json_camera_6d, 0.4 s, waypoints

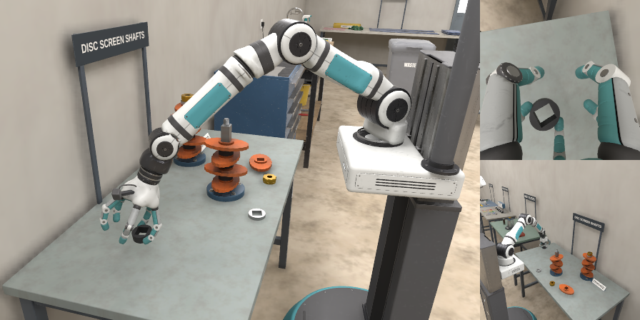R -298 180 1035, -43 87 22, -14 -31 94, 92, tips 0 -52 146, 49 -16 147, 30 42 147, -36 47 147, -58 -16 147. Base. Camera 703, 2 -91 -41
{"arm": {"position": [-0.298, 0.180, 1.035], "rotation": [-0.891, -0.375, -0.257, -0.141, -0.310, 0.940], "gripper": 0.092, "thumb": [0.000, -0.052, 0.146], "index": [0.049, -0.016, 0.147], "middle": [0.030, 0.042, 0.147], "ring": [-0.036, 0.047, 0.147], "little": [-0.058, -0.016, 0.147]}, "base": [0.000, 0.000, 0.000]}

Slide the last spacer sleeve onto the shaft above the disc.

{"arm": {"position": [-0.256, 0.101, 1.082], "rotation": [-0.897, -0.334, -0.288, -0.178, -0.324, 0.929], "gripper": 0.086, "thumb": [0.000, -0.052, 0.146], "index": [0.050, -0.016, 0.146], "middle": [0.031, 0.042, 0.146], "ring": [-0.031, 0.038, 0.146], "little": [-0.048, -0.012, 0.146]}, "base": [0.000, 0.000, 0.000]}
